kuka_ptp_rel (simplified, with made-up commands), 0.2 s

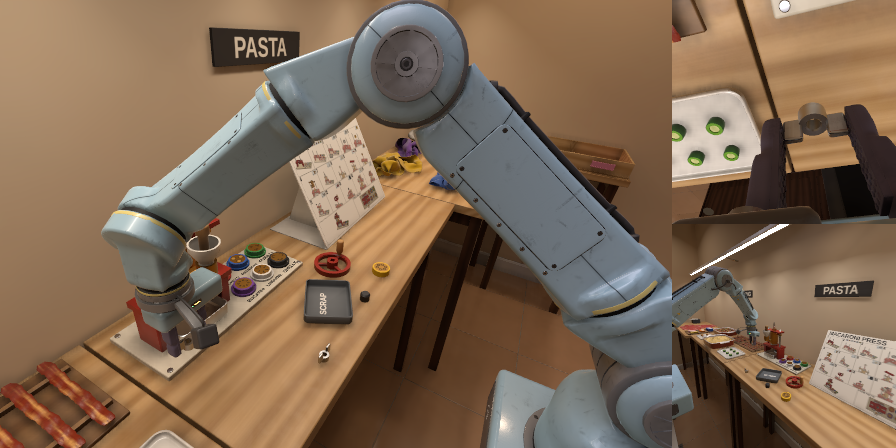R joints -5 46 18 89 -32 57 15, 611 156 114, -1 0 -100, -2 -100 0, 37. Torso joints 585. Base. Camera 266 385 528, 38 -79 -48, -88 -46 7

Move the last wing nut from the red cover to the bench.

PTP_REL {A1 1.05, A2 2.34, A3 -1.07, A4 3.46, A5 0.59, A6 -6.85, A7 1.97}
GRIP(0.0)
